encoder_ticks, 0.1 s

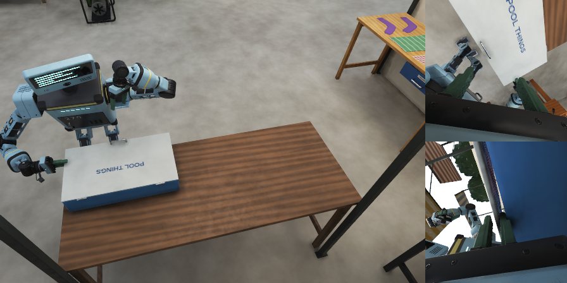R joints 36 48 -28 118 -50 52 -167, 377 -102 137, -1 100 -1, -6 -1 -100, 15. L joints 146 64 -58 121 -45 111 -53, 297 265 452, 14 -26 -96, 76 -59 27, 80. Torso joints 399. Base. Camera 1535 473 1488, -64 17 -75, 22 97 3
2459,2589,1724,3389,1476,2634,147,15,3711,2776,1393,3424,1533,3313,1450,80,399,0,0,2048

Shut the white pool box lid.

2441,2580,1754,3383,1470,2658,145,14,3711,2776,1392,3425,1533,3312,1450,80,399,0,0,2048
